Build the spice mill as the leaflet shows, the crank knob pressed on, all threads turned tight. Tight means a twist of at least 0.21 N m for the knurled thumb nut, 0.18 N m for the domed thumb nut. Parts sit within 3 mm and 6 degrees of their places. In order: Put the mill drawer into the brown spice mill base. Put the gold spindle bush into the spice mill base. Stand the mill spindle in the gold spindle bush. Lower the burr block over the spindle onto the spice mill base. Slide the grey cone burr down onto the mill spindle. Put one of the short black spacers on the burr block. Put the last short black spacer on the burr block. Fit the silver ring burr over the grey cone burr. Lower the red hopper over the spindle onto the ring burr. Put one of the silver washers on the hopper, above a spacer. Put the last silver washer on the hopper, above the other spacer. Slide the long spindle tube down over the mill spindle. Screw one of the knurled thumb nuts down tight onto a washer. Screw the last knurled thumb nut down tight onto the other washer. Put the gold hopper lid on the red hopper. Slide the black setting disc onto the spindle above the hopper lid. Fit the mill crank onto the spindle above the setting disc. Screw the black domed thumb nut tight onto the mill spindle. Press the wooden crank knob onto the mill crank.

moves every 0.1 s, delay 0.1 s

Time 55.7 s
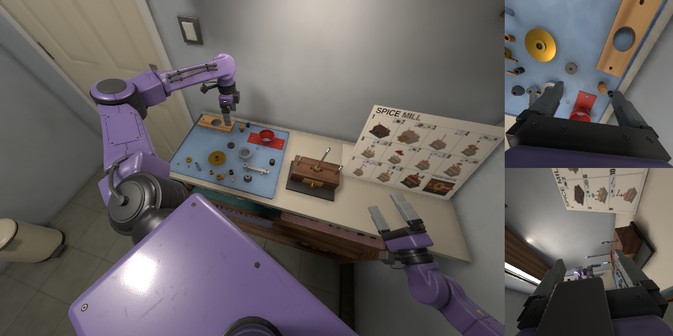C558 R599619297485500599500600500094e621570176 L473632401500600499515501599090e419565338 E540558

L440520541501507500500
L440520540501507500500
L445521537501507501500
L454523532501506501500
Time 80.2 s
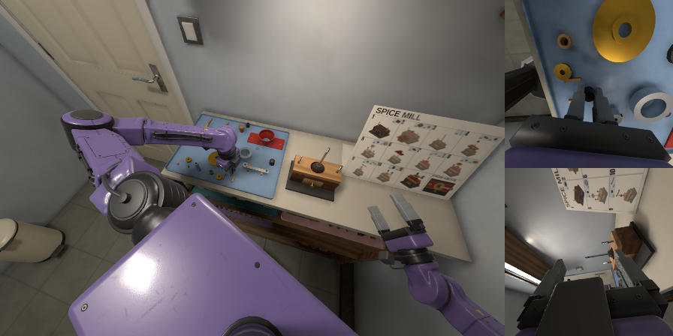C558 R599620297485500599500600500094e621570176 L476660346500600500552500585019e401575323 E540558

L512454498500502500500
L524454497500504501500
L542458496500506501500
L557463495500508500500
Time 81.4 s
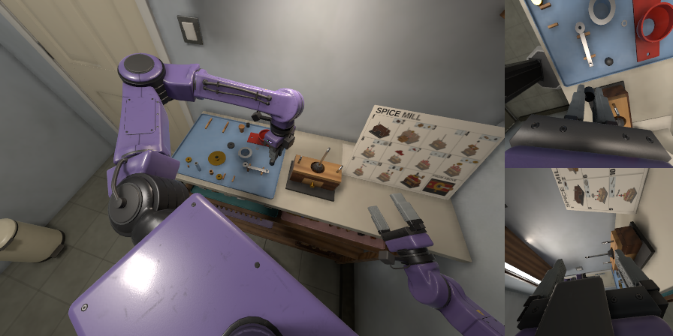C558 R599619297486500599500600500094e621570176 L527621340499600500571501570019e448552345 E540558

L571469492500510499500
L571469492500510499500
L571469493500510499500
L571469493500510499500e567493479
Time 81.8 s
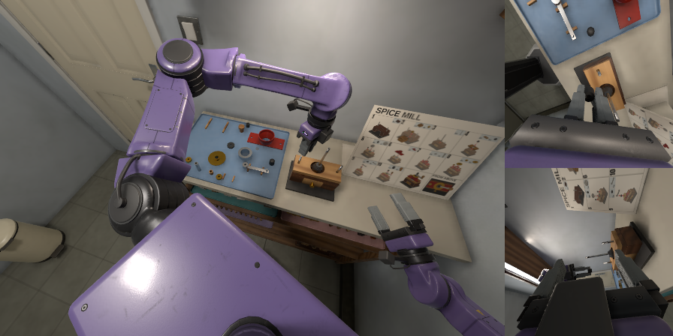C558 R599620297485500599500600500094e621570176 L548612338498600500578501562019e466548344 E540558

L570469493500510498500e565498475
L567473493500509498500e563502471
L556485495500508499500e555506471
L543500497500506499500e542511477
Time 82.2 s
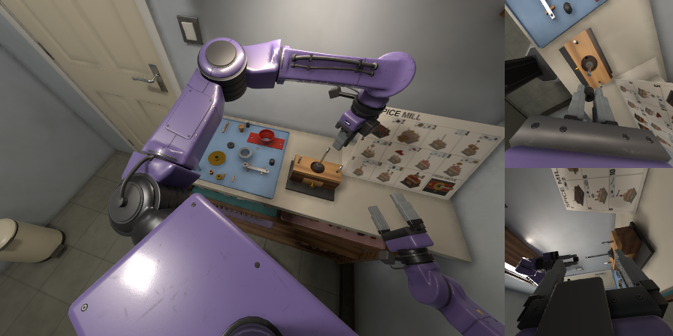C558 R599619297485500599500600500094e621570176 L572601336499600500585501552019e488546336 E540558

L525518499e525515488
L512533501e512517498
L503542502e503520505
L500545502e500522507
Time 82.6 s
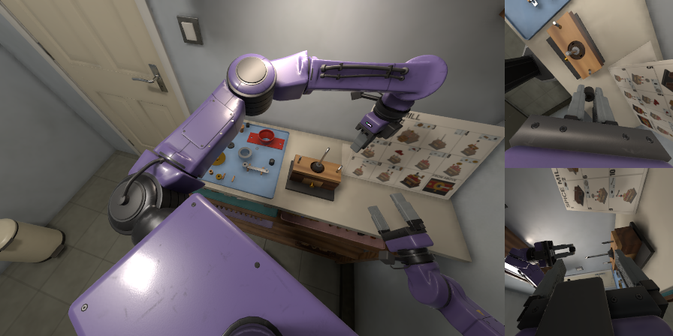C558 R599619297485500599500600500094e621570176 L583605334499600500588501548019e500550330 E540558

L499545501
L500542501
L500533501
L500523500
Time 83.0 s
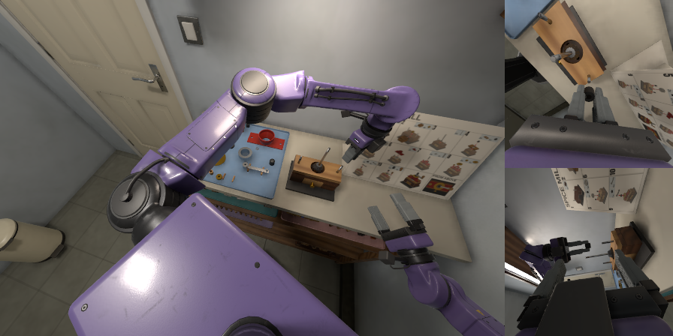C558 R599620297485500599500600500094e621570176 L584620335499600500588501548019e500557332 E540558

L499513500
hold
hold
hold
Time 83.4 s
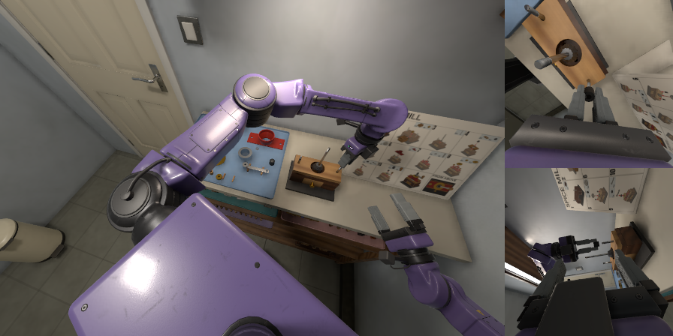C558 R599619297485500599500600500094e621570176 L584626335500600500588500548019e501560332 E540558

L500501500
L500502500
L500504500
L500506500
L500507500
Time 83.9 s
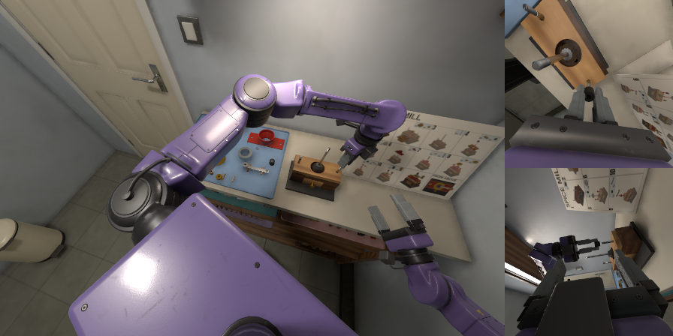C558 R599619297485500599500600500094e621570176 L584627335500600500588500548019e501560332 E540558

L500507500
L500505500
L499504500
hold
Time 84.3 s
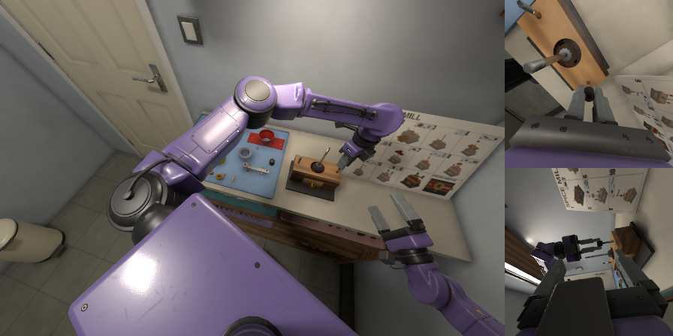C558 R599619297485500599500600500094e621570176 L584630335500600500588500548019e501561332 E540558

hold
L500500500
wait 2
L500505500
L500511500
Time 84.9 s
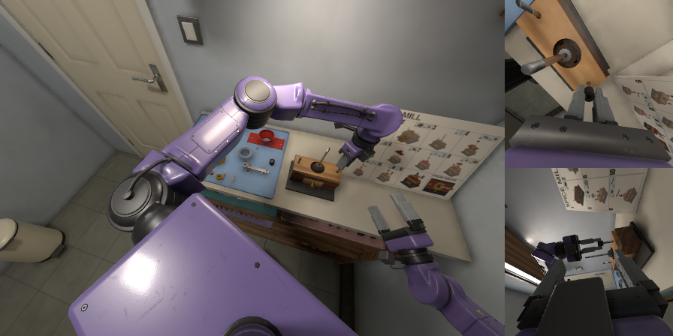C558 R599619297485500599500600500094e621570176 L583630335500600500588500548019e501562332 E540558

L500520500
L500525500e501514500
L500522500e499515501
L500515500501500499500e501509501
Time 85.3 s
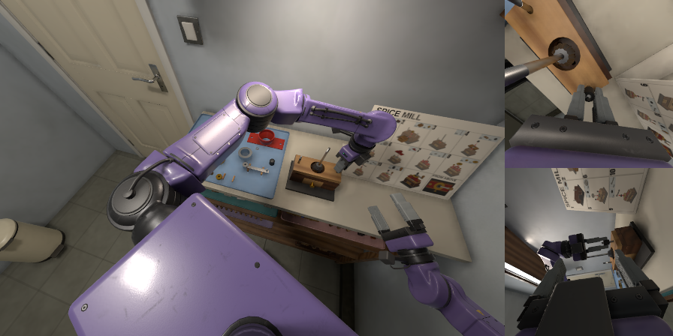C558 R599619297485500599500600500094e621570176 L584637335500600500588501548019e501564332 E540558

L499507500e498504502
L499503500
L499501500500500500500
hold
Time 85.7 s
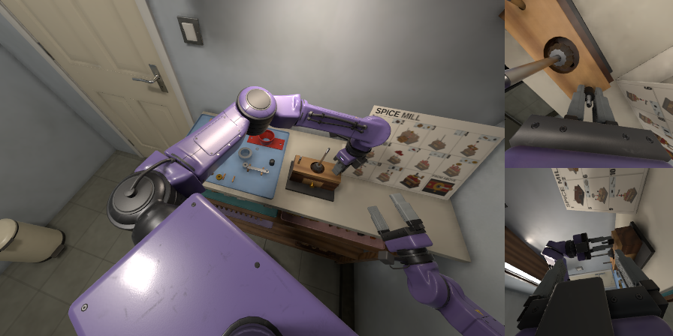C558 R599620297485500599500600500094e621570176 L583640335500600501588499548019e501567333 E540558

hold
L500500500500500500510
L500499500500500500508
hold
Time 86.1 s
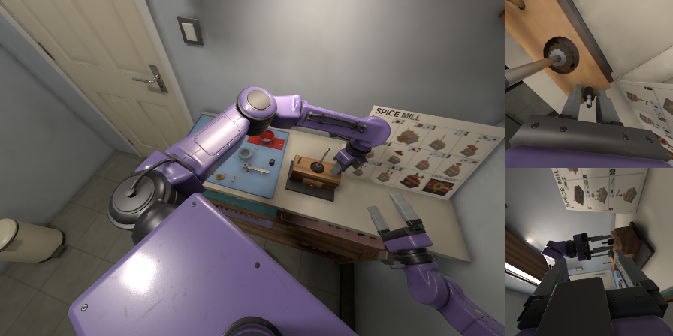C558 R599620297485500599500600500094e621570176 L583640335500600500588500548029e501568333 E540558

hold
L500499500
L500494500
L500485500
L500471500
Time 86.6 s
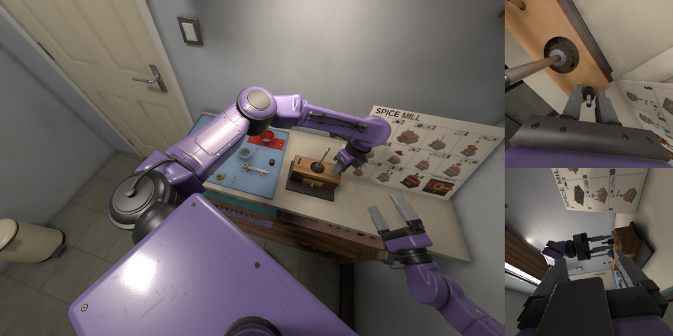C558 R599620297485500599500600500094e621570176 L583640335500600500588500548027e501567333 E540558

L500458500
L500448500
L500444500e497475497
L500442500e497476496
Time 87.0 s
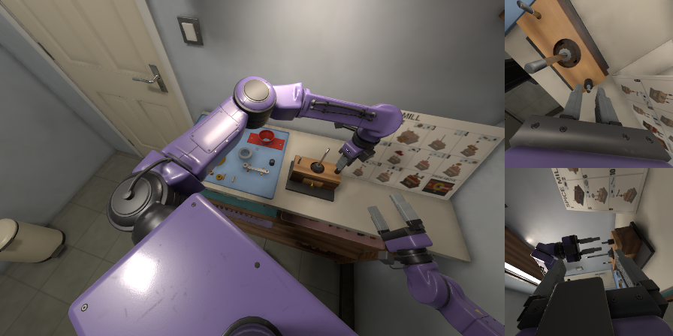C558 R599620297485500599500600500094e621570176 L584628335500600500588500548027e500560332 E540558

L499442500e498478495
L498444501500499500500e498475494
L494451504500497500500e496478496
L485466513500489500500
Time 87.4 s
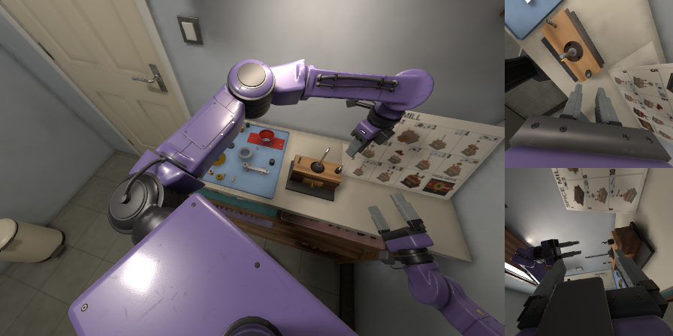C558 R599620297485500599500600500094e621570176 L583607335500600500588499548027e499552331 E540558

L475485523500481500500
L462507536500472501500
L453522544499466501500
L448530548499462500500e454503525
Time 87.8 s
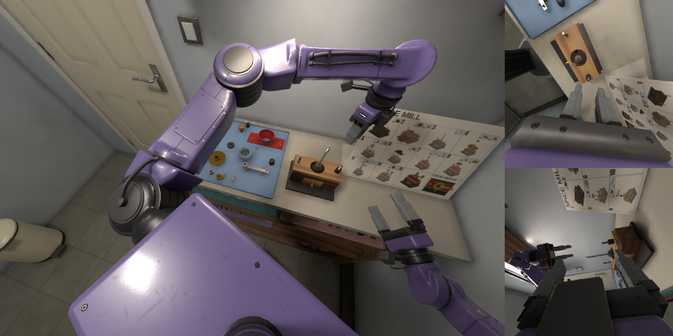C558 R599619297485500599500600500094e621570176 L574600343500600501574499567027e488546336 E540558

L447532548499461500500e453507523
L447532548500460500500e455508519
L447532548500460501503e458507514
L447532548500461501500e461509512
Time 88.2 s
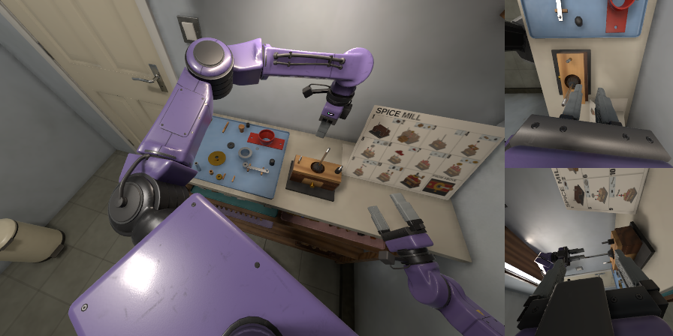C558 R599620297485500599500600500094e621570176 L559610358500600500541500591027e476548341 E540558

L447532548500461500500e463510510
L447533549500461500500e465512508
L447533549500461500500e469512506
L447532548500461500500e473513505
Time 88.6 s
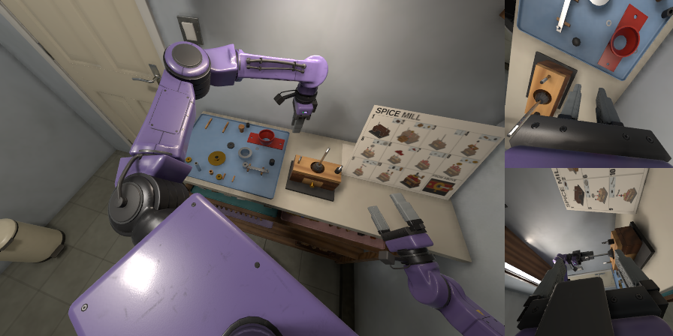C558 R599620297485500599500600500094e621570176 L540621374500600500495500600030e463551345 E540558

L447532548500461500504e476513504
L447532548500460500500e481515504
L447532549500460500500e485516503
L447532549500461501500e490517502
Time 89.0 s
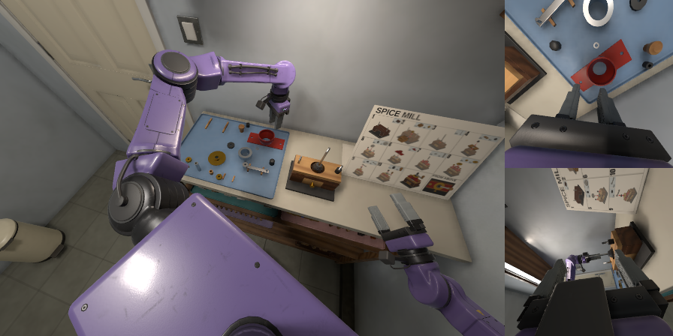C558 R599619297485500599500600500094e621570176 L522632391500600499450501587034e454555347 E540558

L448532548501461501500e495519503
L450531547501462500500
L452529544501464500500
L462523535501472500500
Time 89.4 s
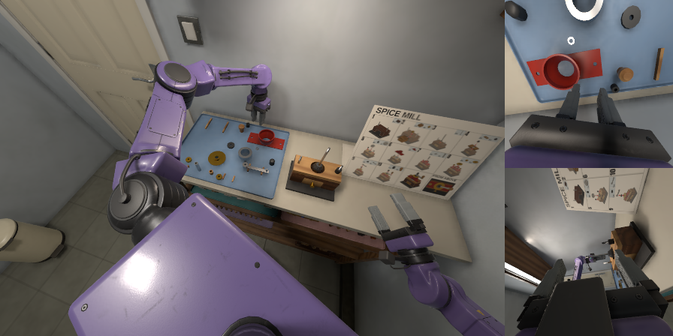C558 R599619297485500599500600500094e621570176 L504644407500600499416500555034e452562348 E540558

L473516524500480500500
L487509513500489500500
L494504506
hold
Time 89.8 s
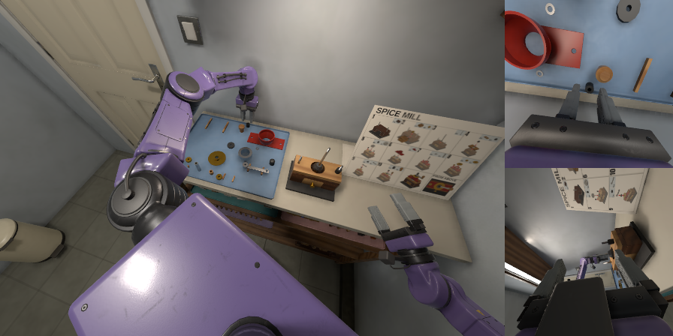C558 R599619297485500599500600500094e621570176 L493650417500600499404501529034e455568348 E540558

hold
hold
L501506500
L501513500
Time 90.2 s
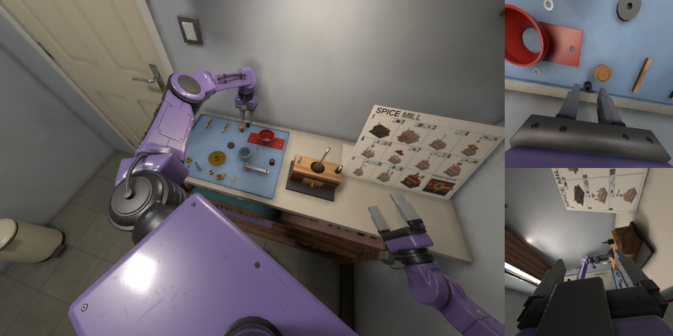C558 R599619297485500599500600500094e621570176 L493651418500600499404500528034e455568348 E540558

L501523500
L501528500
L500526500
L500518500
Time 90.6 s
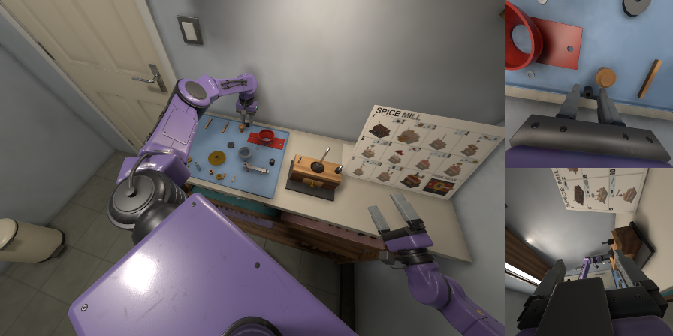C558 R599620297485500599500600500094e621570176 L493659418500600499404500528034e458573348 E540558

L500509500
L500503500501500500466
hold
hold
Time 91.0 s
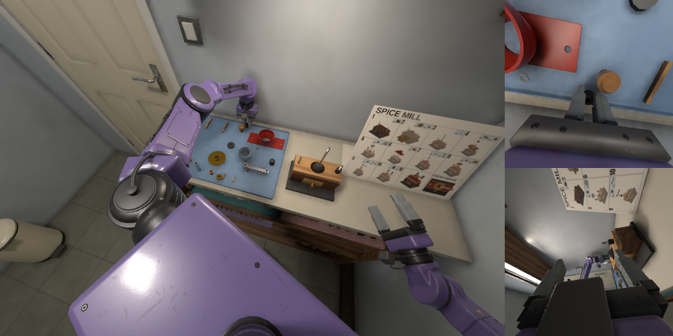C558 R599619297485500599500600500094e621570176 L493662418500600500404500529018e459575348 E540558

hold
L500499500
L500494500
L500485500
L500472499e488484501
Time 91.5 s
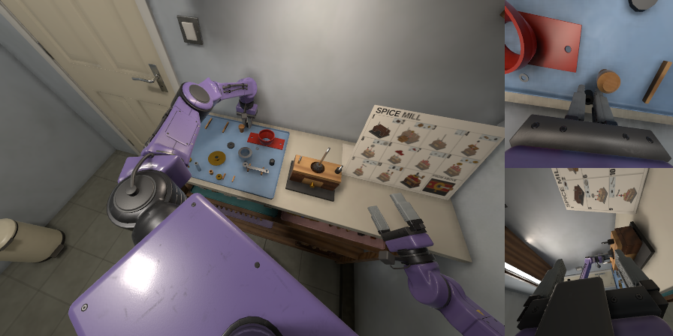C558 R599619297485500599500600500094e621570176 L493661418500600500404500529017e459574348 E540558

L501460497500501500500e484477500
L507456489500504500500e480473499
L514458479500509500500
L525466464499515500500
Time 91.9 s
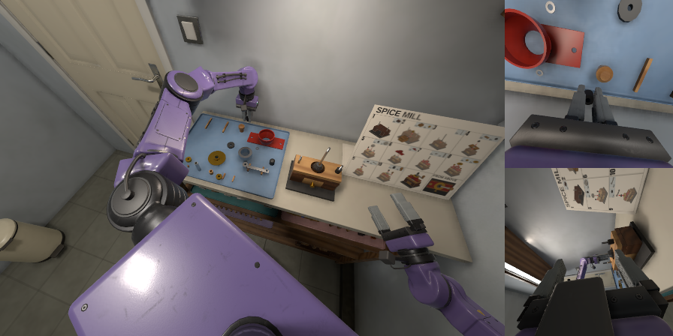C558 R599619297485500599500600500094e621570176 L494648416500600500405500531017e454567348 E540558

L534473453499519500500
L540478444499523501500e489480496
L542480440499524501500
L543481439499525500500
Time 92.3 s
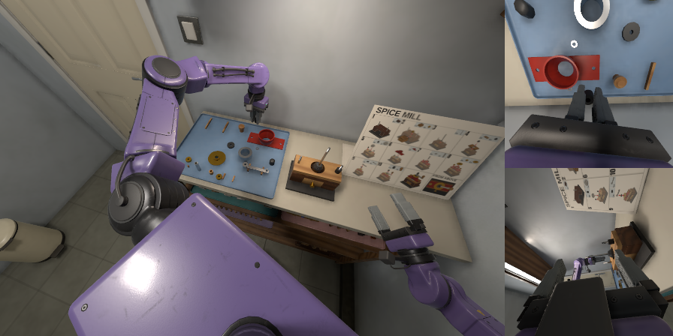C558 R599619297485500599500600500094e621570176 L506638400500600500414500551017e447558346 E540558

L543481439499525500500
L544482439499525500500e509485497
L544482438499525500500e514487498
L544482438499525500500e518488498
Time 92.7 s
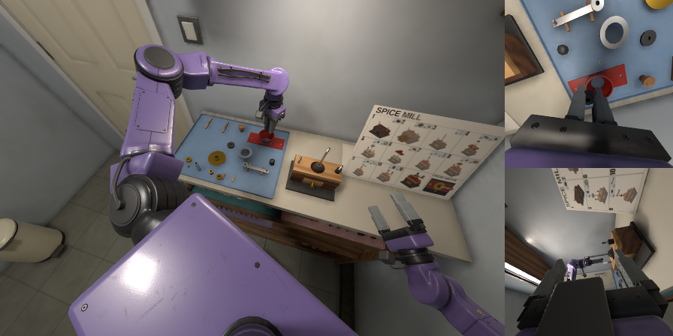C558 R599619297485500599500600500094e621570176 L520632380500600500433500574017e448552345 E540558

L543481438499525500500e522486497
L543482439499525500500e527488497
L542483441500525500500e529488496
L536490448500522500500
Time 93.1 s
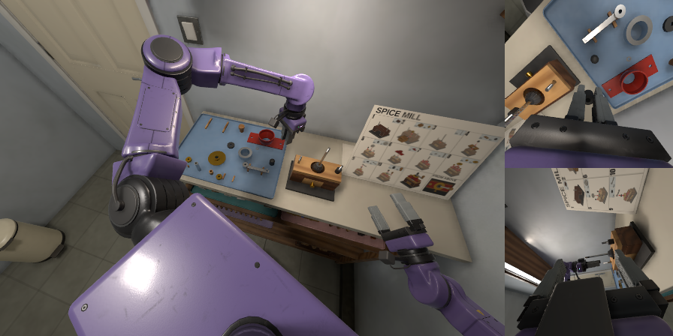C558 R599619297485500599500600500094e621570176 L535626359500600500457500590017e455547344 E540558

L529497458500517499500
L518505473499511499500
L509508487
L503508495
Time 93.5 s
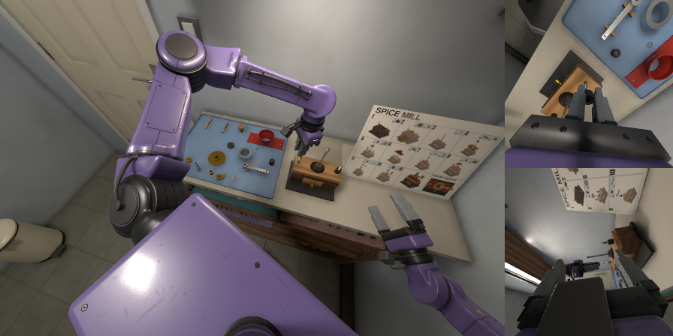C558 R599620297485500599500600500094e621570176 L545625346500600500476500597017e464545343 E540558

hold
hold
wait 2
L500501501
L501502501500500501500
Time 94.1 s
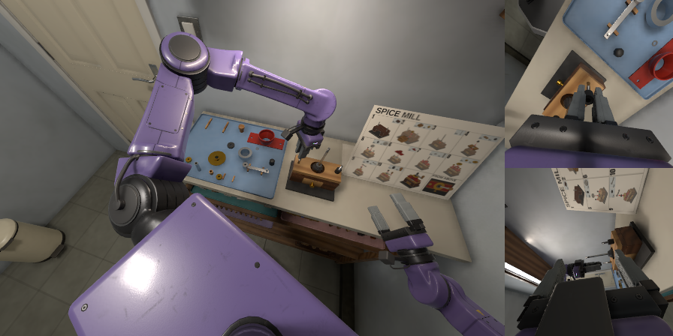C558 R599620297485500599500600500094e621570176 L545627345500600500476500597017e465546343 E540558

L501504501
L501506500
L500507500
L500507500
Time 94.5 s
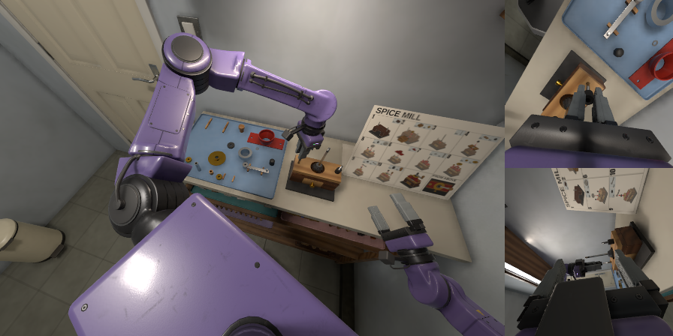C558 R599620297485500599500600500094e621570176 L545628345499600500476500597017e466546343 E540558

L500505500
L500504500
hold
hold
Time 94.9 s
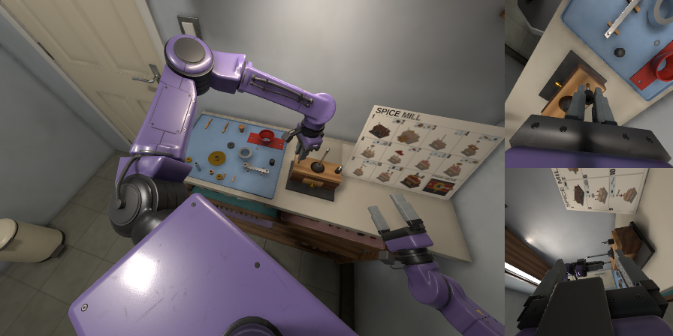C558 R599620297485500599500600500094e621570176 L546630345499600500476500597017e467547343 E540558

hold
L500506500
L500512500e502508502
L500520500e504512503
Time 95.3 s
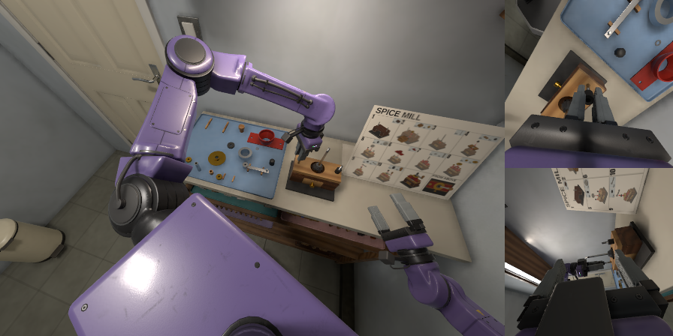C558 R599620297485500599500600500094e621570176 L546631345499600500476500597017e467547344 E540558

L500524500e505513503
L500522500500500500500e506510502
L500516500e503509502
Le502504501
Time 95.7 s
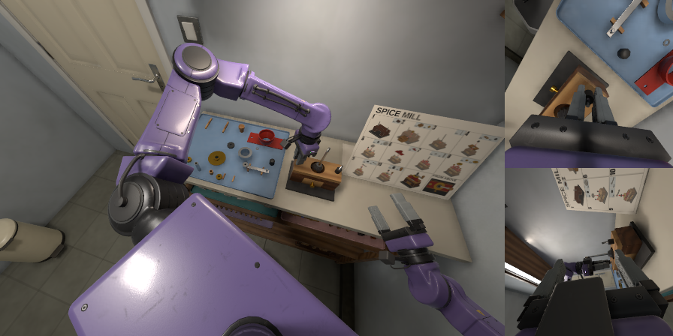C558 R599619297485500599500600500094e621570176 L546639345499600500476500597017e469552345 E540558

hold
hold
hold
L500500500500500500510
L500500500500500500508
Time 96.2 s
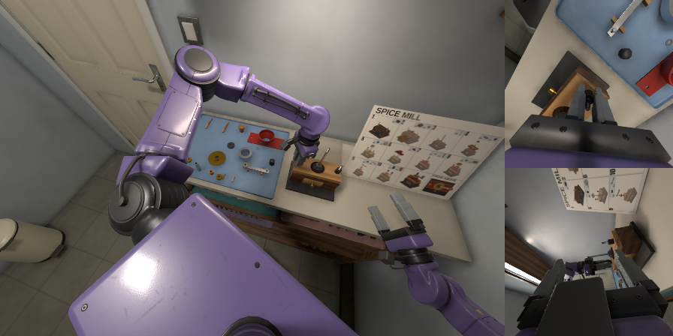C558 R599620297485500599500600500094e621570176 L546640345499600500476500597017e469552345 E540558

hold
hold
L499499500
L499493500
L499485500
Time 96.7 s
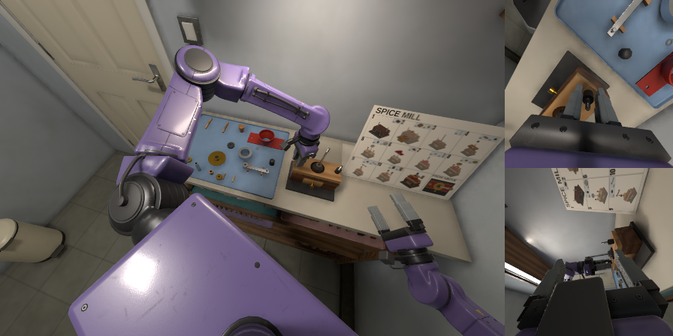C558 R599620297485500599500600500094e621570176 L546640345499600500476500597025e469552345 E540558

L499471500500501500500
L497462501500503501500e491484496
L486463505499509504500e485488498
L472473511499518508505
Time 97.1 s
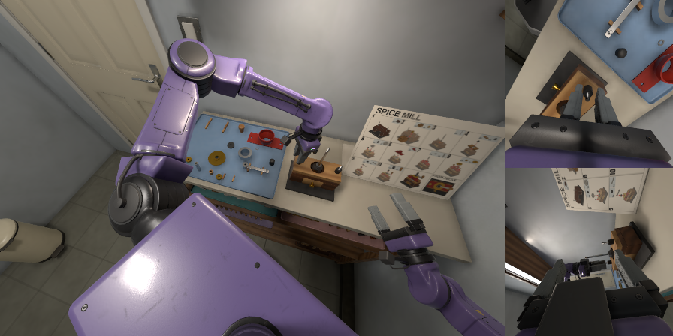C558 R599620297485500599500600500094e621570176 L545632345499600500478500597025e467548344 E540558

L453490519499530513500
L439505526501540516522e470507504
L429515531503547519500e464513505
L426519534505550519521e459517504
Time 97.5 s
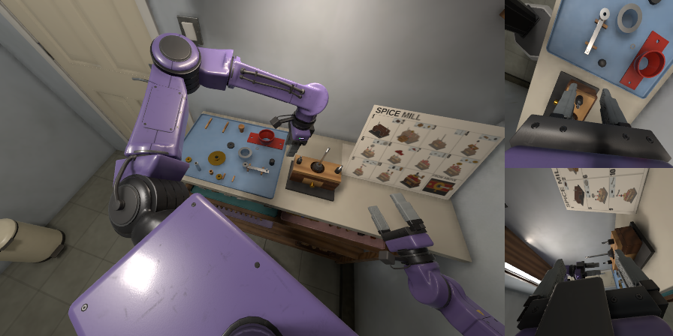C558 R599619297485500599500600500094e621570176 L532626351487599502507499600053e459547344 E540558

L426519536508551519500e452518501
L428520536511550518506e445521497
L434522533512546515500e442526493
L444525528512540512500
